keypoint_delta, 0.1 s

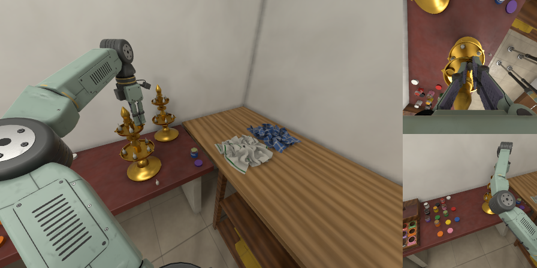R -267 278 499, -1 100 0, 77 0 -64, 11. Base. Camera 566, 0 58 82, 100 0 0

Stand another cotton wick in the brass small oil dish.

R500505500488500510512500490 B500500500
